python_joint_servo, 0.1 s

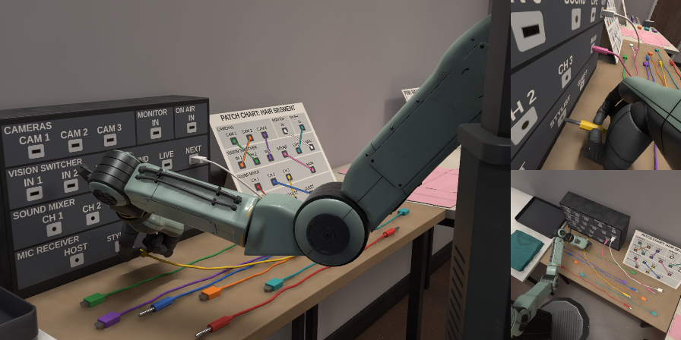R joints -82 32 72 -44 -96 115, 331 613 811, 23 37 -90, 84 -54 0, 1, tips 23 41 128, 25 68 132, 8 54 75, -14 52 67. Torso joints 580. Base. Camera -597 243 1205, 96 15 -22, 16 -99 0
arm.servo_j([-1.426, 0.553, 1.248, -0.765, -1.668, 2.014])
arm.gripper.move(0.001)
arm.move_thumb(0.023, 0.041, 0.128)
arm.move_index(0.025, 0.068, 0.132)
arm.move_middle(0.008, 0.054, 0.075)
arm.move_ring(-0.014, 0.052, 0.067)
torso.move(0.580)
base.move(0.000, 0.000, 0.000)

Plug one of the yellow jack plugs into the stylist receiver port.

arm.servo_j([-1.422, 0.568, 1.223, -0.764, -1.657, 2.018])
arm.gripper.move(0.000)
arm.move_thumb(0.024, 0.047, 0.125)
arm.move_index(0.026, 0.061, 0.128)
